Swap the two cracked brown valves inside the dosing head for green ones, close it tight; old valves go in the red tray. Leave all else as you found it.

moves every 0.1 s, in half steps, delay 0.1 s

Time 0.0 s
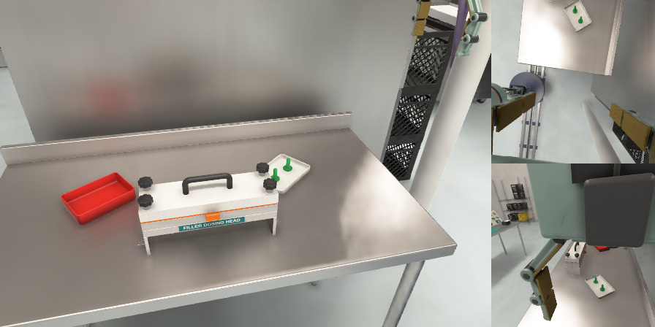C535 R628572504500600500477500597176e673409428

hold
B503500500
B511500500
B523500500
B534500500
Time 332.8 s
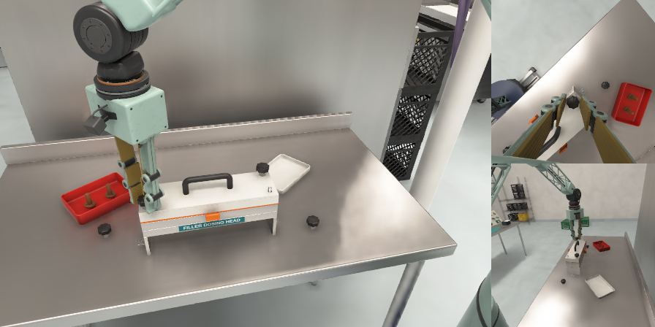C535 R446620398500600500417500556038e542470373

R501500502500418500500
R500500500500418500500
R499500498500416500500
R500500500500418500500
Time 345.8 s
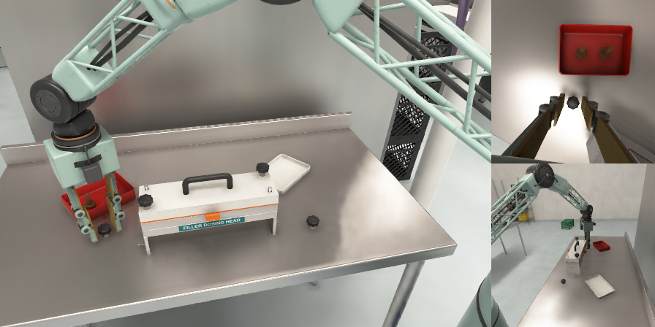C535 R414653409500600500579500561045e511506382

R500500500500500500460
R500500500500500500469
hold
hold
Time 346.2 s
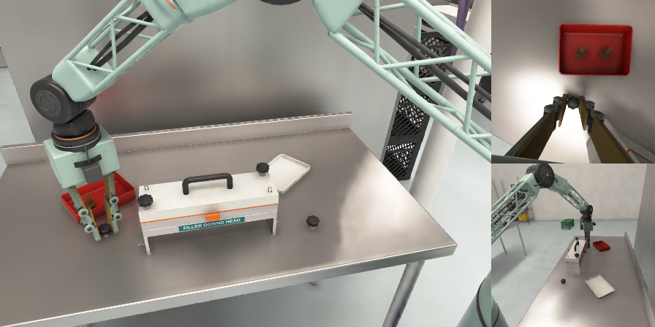C535 R414653409500600500579500561030e511506382

hold
R500480500
R500460500500496500500
R504442501500478500500
R506440500500460500500
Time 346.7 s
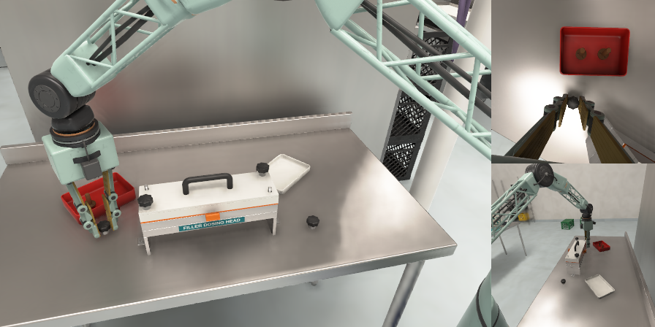C535 R414649409500600500579500562030e512504382

R511438501499442498500
R516438503499432498500
R522442503499426498500
R525442504500426500500
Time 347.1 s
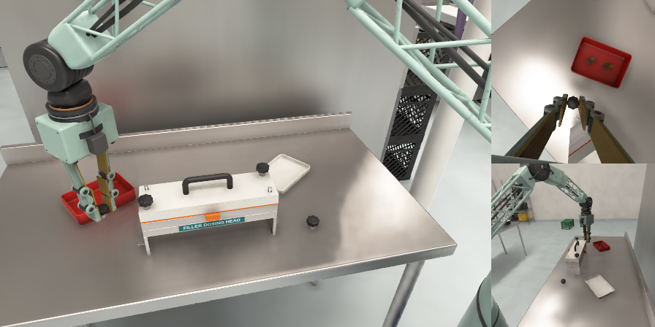C535 R417636409500600500549500587030e518496381

R529444505499426498500
R536448507501426497500
R540452506501426497500
R542452507499426498500
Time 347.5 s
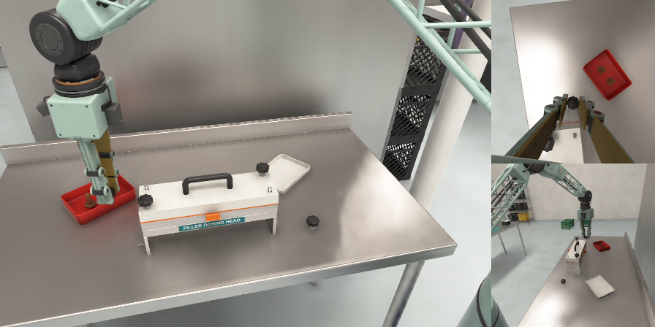C535 R423624410499600500495500600030e525487380

R545458508499426498500
R551462508499426496500
R555470507501426497500
R556480509501426497500
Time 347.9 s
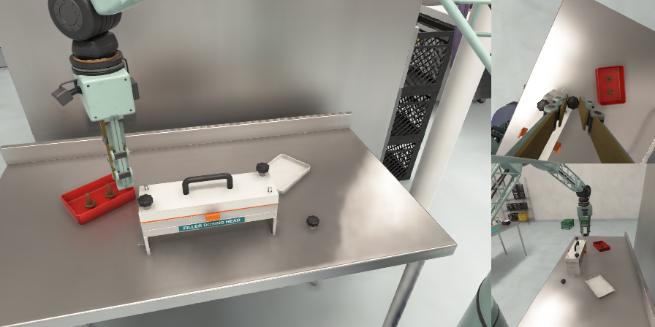C535 R433615412499600500444499583030e535478380

R545498508501438497500
R530514507499452498500
R513524502499474496500
R504520501
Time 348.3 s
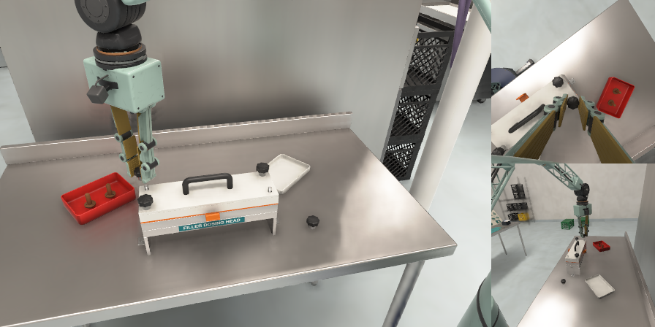C535 R442614413499600500413499548030e541472380

R500512500501498497500
hold
R497500499501500502500
hold
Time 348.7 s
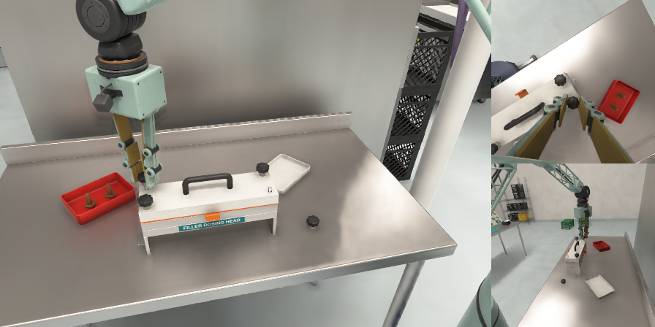C535 R443617414501600500410500544030e540474381

R500498500
hold
hold
hold
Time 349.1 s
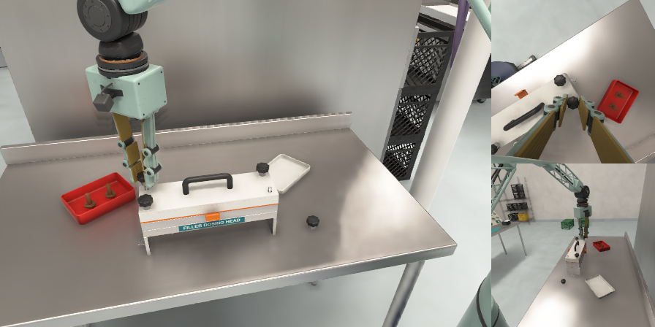C535 R443616413500600500411500545030e540473381

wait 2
R500504500
R500512500
R500516500
R500514500
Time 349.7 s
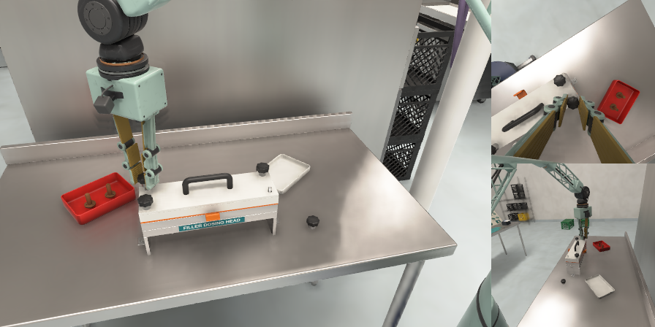C535 R442618413500600500411500545030e540474381

hold
R500502500
hold
hold
R500502500500532500500
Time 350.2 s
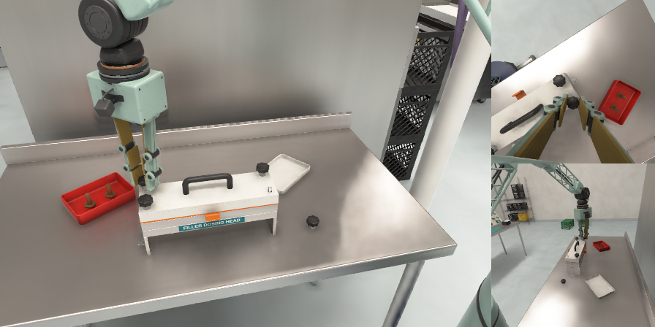C535 R443619413500600500411500545030e539474381

R500502500500564500500
R500502500500578500500
R500502500500578500500
R500502500500578500500
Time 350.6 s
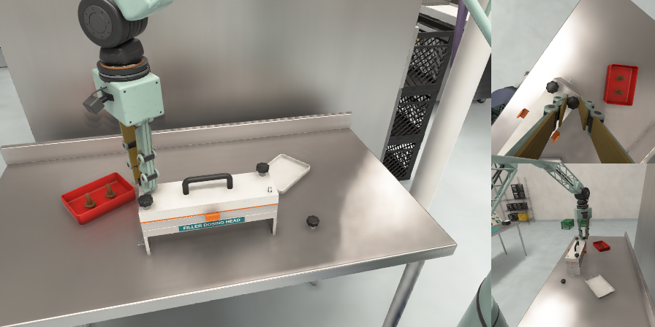C535 R442619413500600500439500579030e539475381

R500502500500578500500
R500502500500580500500
R500502500500580500500
R500502500500578500500
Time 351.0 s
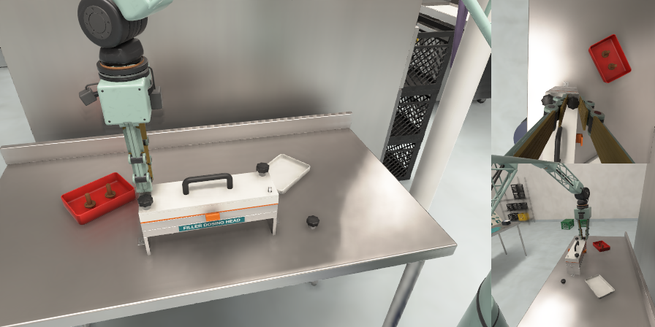C535 R442619414500600500493500600030e539475381

R500502500500578500500
R500502500500578500500
R500502500500578500500
R500502500500578500500
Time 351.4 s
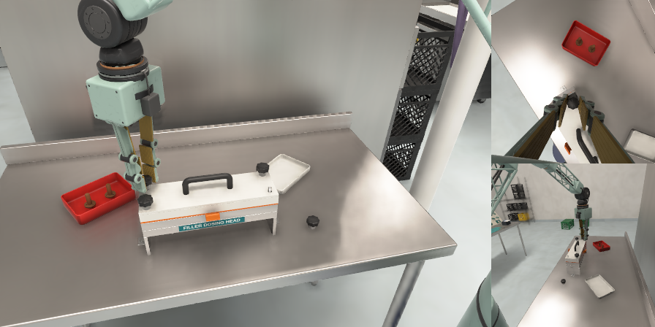C535 R442619414500600500548500588030e539475381

R500502500500578500500
R500502500500578500500
R500502500500578500500
R500502500500578500500
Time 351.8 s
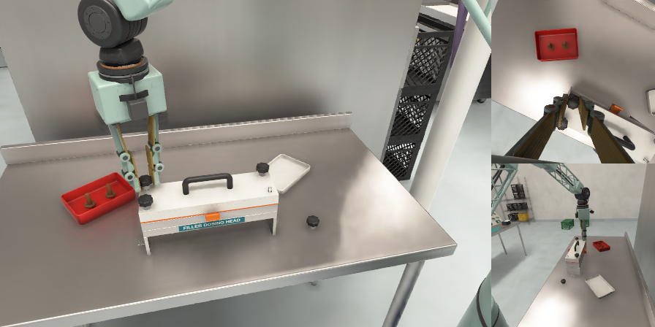C535 R442619414500600500589500547030e539475381

R500502500500578500500
R500502500500580500500
R500502500500578500500
R500502500500578500500
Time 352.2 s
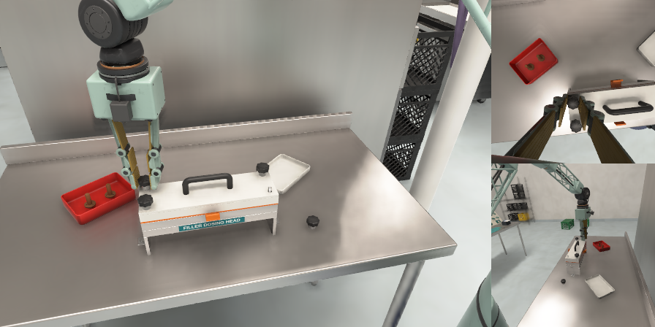C535 R443619414500600500599500490030e539475381

R500502500500578500500
R500502500500578500500
R500502500500578500500
R500502500500578500500
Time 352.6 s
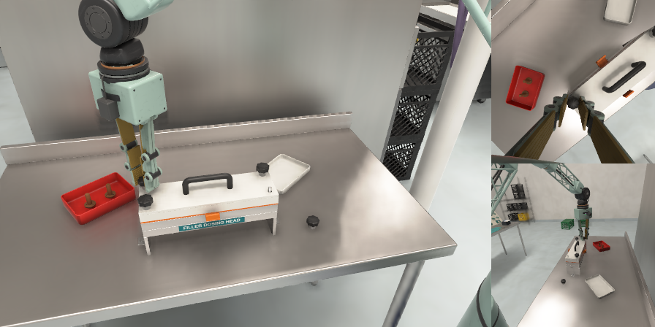C535 R443619414500600500578500437030e539475381

R500502500500578500500
R500502500500578500500
R500502500500578500500
R500502500500578500500
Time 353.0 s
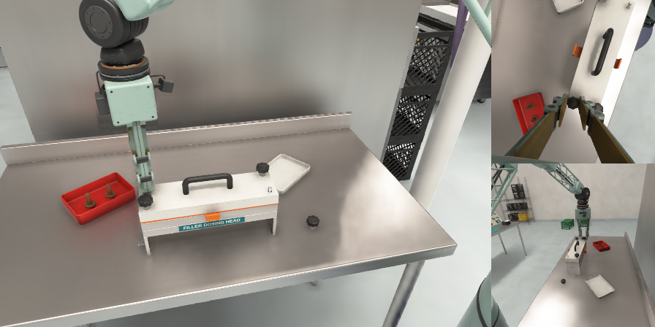C535 R443619414500600500530500405030e539475381

R500502500500572500500
R500502500500546500500
hold
R500502500500502500500
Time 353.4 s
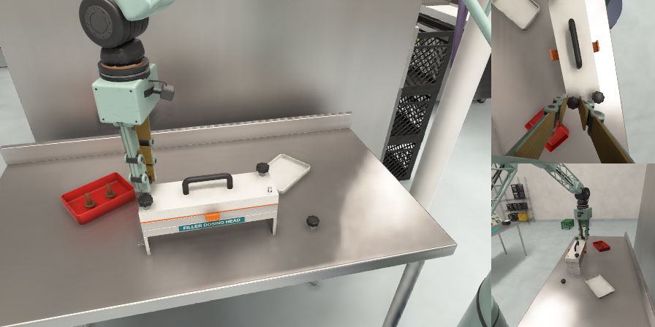C535 R443619414500600500489500401030e539475381

hold
R500502500500494500510
R500500500500466500508
R500498500500434500500
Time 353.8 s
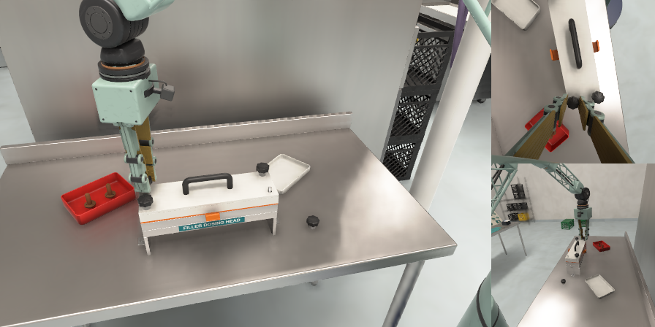C535 R443619414500600500492500400030e539475381

R500498500500420500500
R500498500500418500500
R498500501500418500500
R500500500500418500500
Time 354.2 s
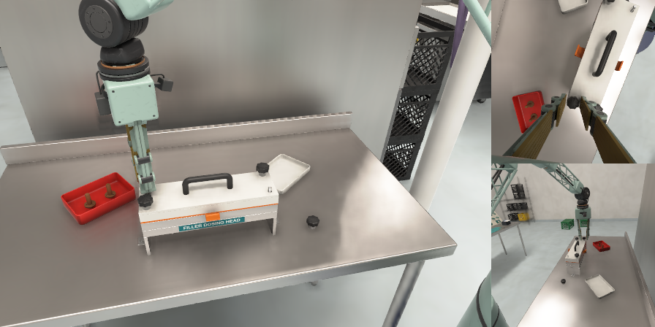C535 R443619414500600500549500413038e539474381

R500500500500418500500
R500498500500420500500
R500500500500420500500
R500500500500418500500
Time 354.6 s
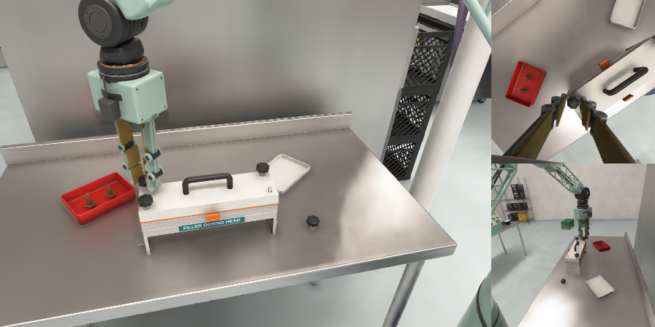C535 R443619414500600500590500456038e539475381

R500500500500418500500
R500500500500418500500
R500500500500420500500
R500500500500420500500
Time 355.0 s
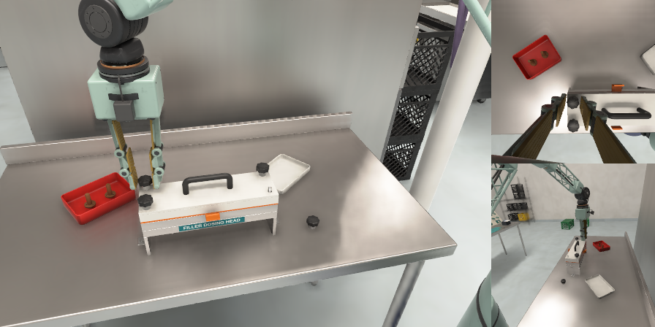C535 R443619414500600500599500515038e539474381

R500500500500420500500
R500500500500418500500
R500500500500418500500
R500500500500418500500
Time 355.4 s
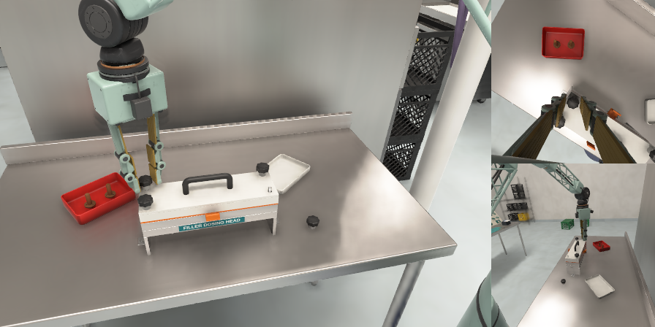C535 R443619414500600500572500569038e539474381

R500500500500420500500
R500500500500420500500
R500500500500418500500
R500500500500418500500
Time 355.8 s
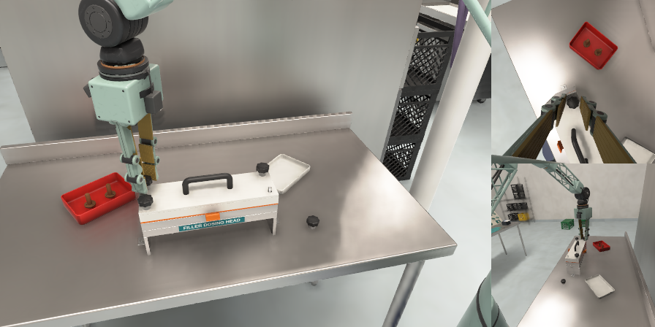C535 R443619414500600500520500598038e539474381

R500500500500420500500
R500500500500420500500
R500500500500418500500
R500500500500418500500
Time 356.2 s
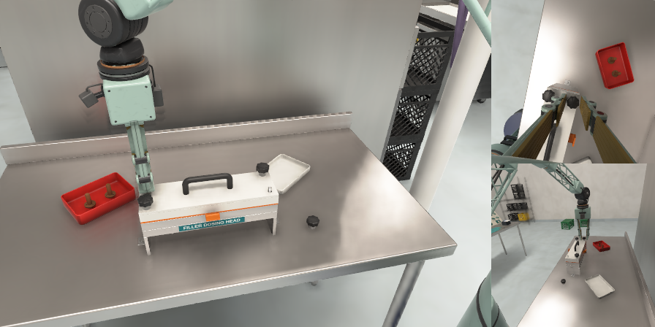C535 R443619414500600500461500592038e539475381

R500500500500418500500
R500500500500418500500
R500500500500420500500
R500500500500420500500
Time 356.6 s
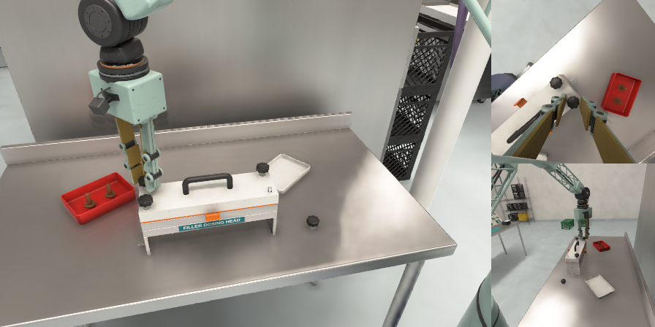C535 R443619414500600500415500553038e539475381

R500500500500418500500
R500500500500418500500
R500500500500420500500
R500500500500420500500
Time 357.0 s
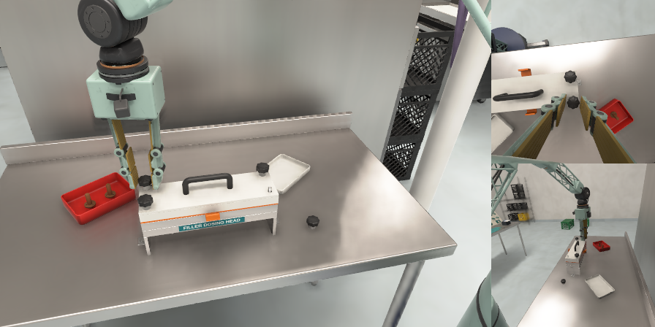C535 R443619414500600500400500495038e539475381

R500500500500420500500
R500500500500418500500
R500500500500418500500
R500500500500430500462
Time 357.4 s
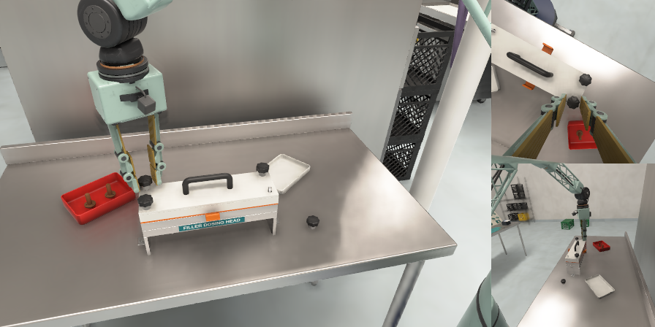C535 R443619414500600500421500439038e539475381

R500500500500486500500
R500500500500546500500
R500500500500578500500
R500500500500584500500
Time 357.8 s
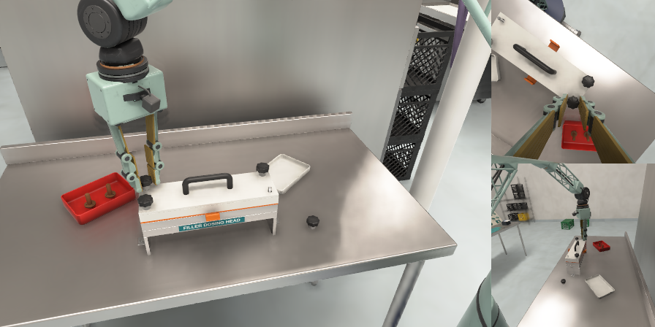C535 R443619413500600500419500441031e539475381

R500500500501582502500
R500500500501580502500
R500500500500582500500
R500500500500582500500
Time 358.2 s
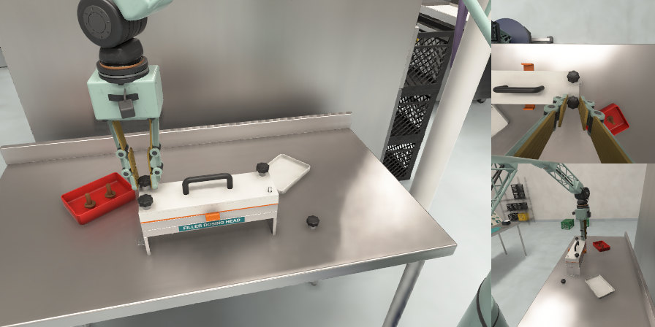C535 R443619413500600500400500498030e539475381

R500500500500582500500
R500500500501582502500
R500500500500582500500
R500500500500580500500
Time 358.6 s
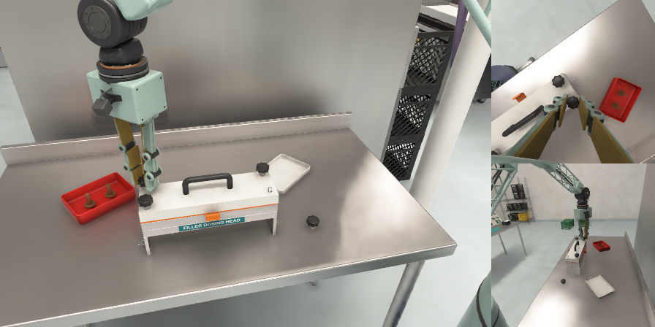C535 R443619413500600500417500556030e539475381

R500500500501580502500
R500500500500582500500
R500500500500582500500
R500500500500582500500
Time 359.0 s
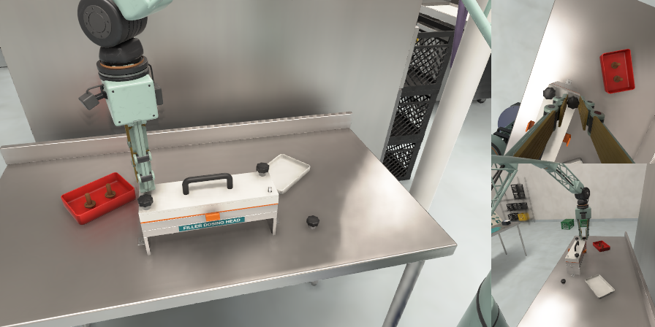C535 R442619414500600500464500593030e539475381

R500500500500580500500
R500500500500580500500
R500500500500582500500
R500500500500582500500
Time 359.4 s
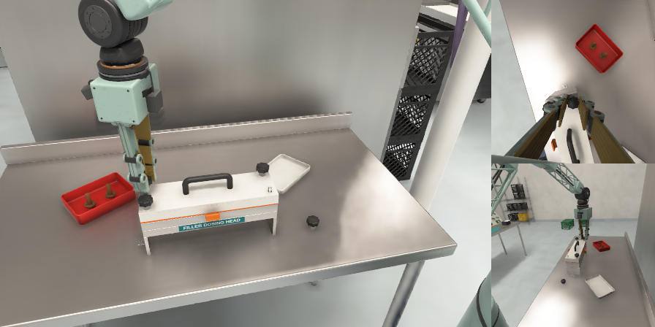C535 R442619414500600500523500597030e539475381

R500500500502580499500
R500500500500580500500
R500500500500582500500
R500500500502582499500
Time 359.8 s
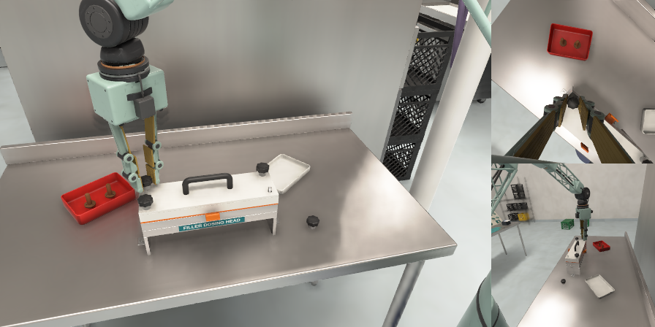C535 R443619414500600500574500567030e539475381

R500500500500582500500
R500500500500582500500
R500500500500582500500
R500500500500582500500
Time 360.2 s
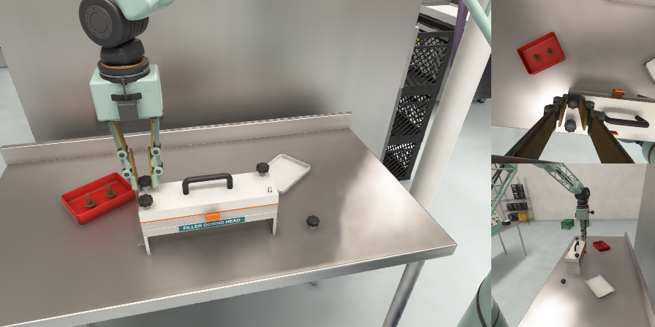C535 R443619414500600500599500512030e539474381

R500500500500582500500
R500500500500580500500
R500500500500580500500
R500500500500582500500
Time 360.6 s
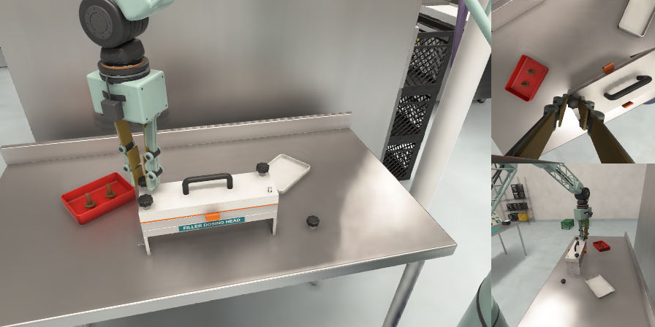C535 R443619414500600500589500453030e539474381

R500500500500582500500
R500500500500582500500
R500500500500582500500
R500500500500580500500
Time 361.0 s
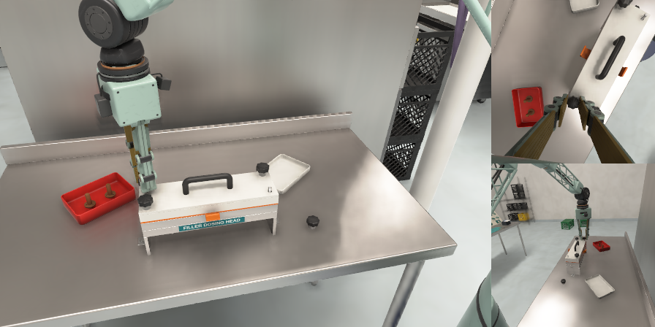C535 R443619414500600500546500411030e539474381

R500500500500580500500
R500500500500576500500
R500500500500548500500
hold
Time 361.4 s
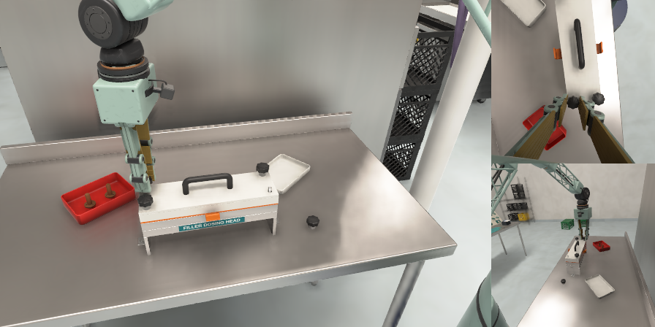C535 R443619414500600500491500400030e539475381

R500500500500502500500
hold
R500500500500494500510
R500500500500466500508
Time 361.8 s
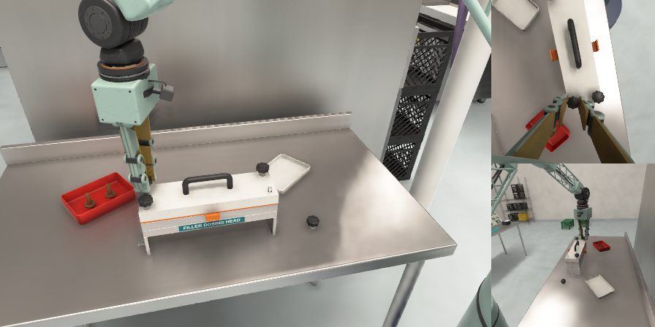C535 R443619414500600500489500401030e539475381

R500500500500436500500
R500500500500422500500
R500500500500418500500
R500500500500418500500
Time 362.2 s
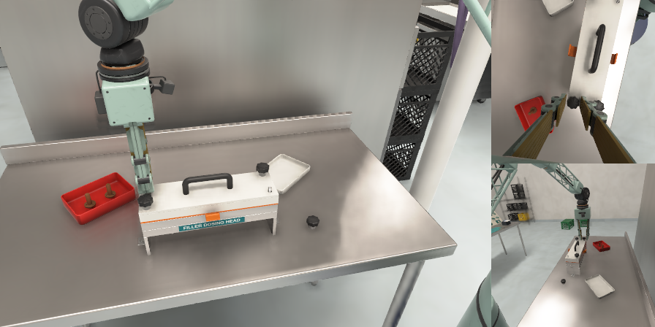C535 R443619414500600500534500406038e539474381

R500500500500420500500
R500500500500420500500
R500500500500420500500
R500500500500418500500
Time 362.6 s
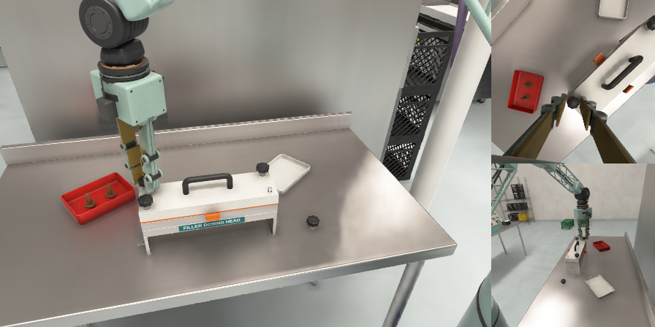C535 R443619414500600500582500442038e539474381

R500500500500418500500
R500500500500420500500
R500500500500420500500
R500500500500420500500
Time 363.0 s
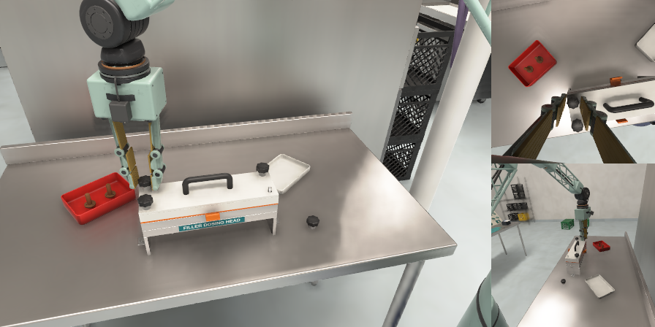C535 R443619414500600500600500499038e539474381

R500500500500420500500
R500500500500418500500
R500500500502418499500
R500500500502420499500
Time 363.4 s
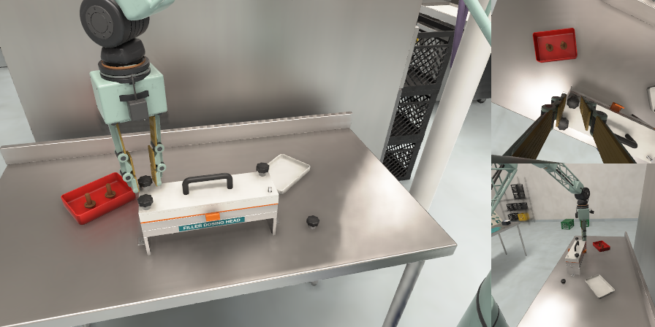C535 R443619414500600500583500556038e539474381

R500500500500420500500
R500500500500420500500
R500500500500420500500
R500500500500418500500
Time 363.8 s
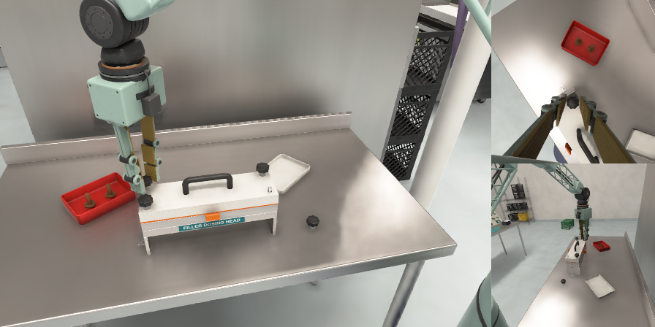C535 R443619414500600500536500593038e539474381

R500500500500418500500
R500500500500420500500
R500500500500420500500
R500500500500420500500
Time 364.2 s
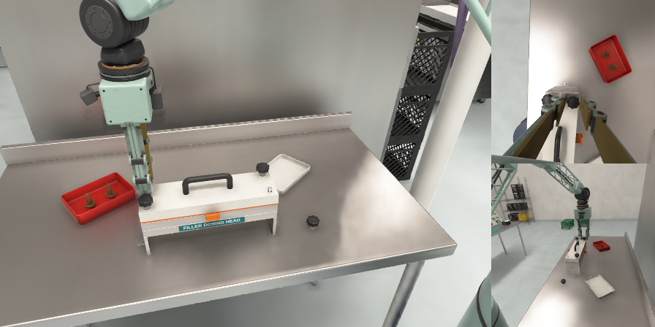C535 R443619414500600500477500597038e539474381

R500500500500420500500
R500500500502418499500
R500500500502418499500
R499500498500420500500
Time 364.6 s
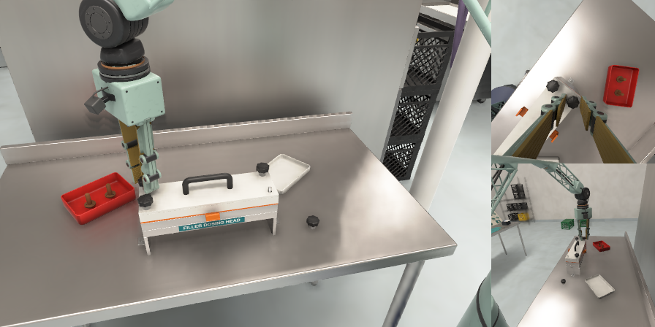C535 R443619414500600500426500567038e539475381

R500500500500420500500
R501500502500420500500
R500500500500420500500
R500500500500418500500
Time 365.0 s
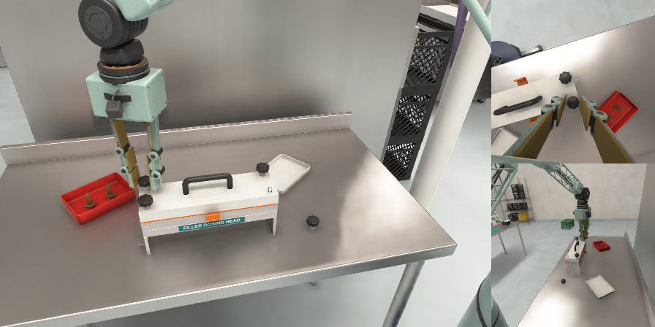C535 R443619414500600500401500513038e539475381

R500500500500418500500
R500500500500420500500
R500500500500420500500
R500500500500420500500
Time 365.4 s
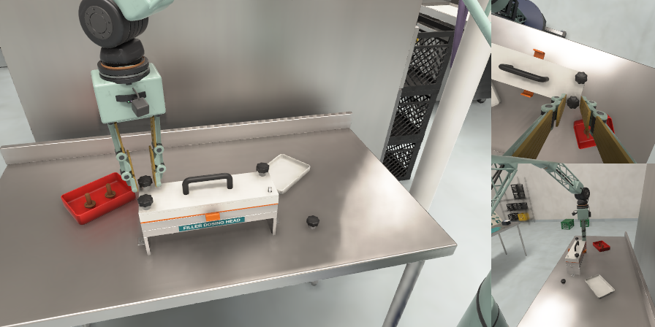C535 R443619414500600500411500454038e539475381

R500500500500430500462
R500500500500486500500
R500500500500546500500
R500500500500578500500
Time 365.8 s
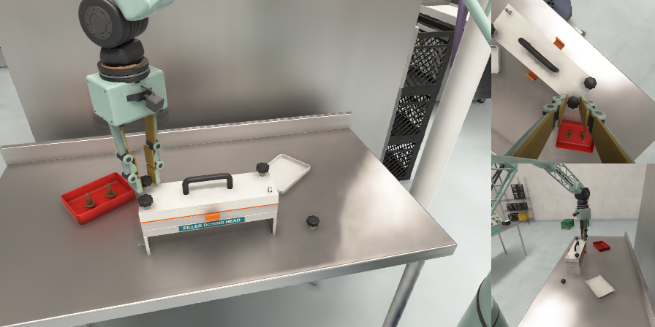C535 R443619414500600500427500432031e539475381

R500500500500582500500
R500500500500582500500
R500500500500582500500
R500500500500582500500
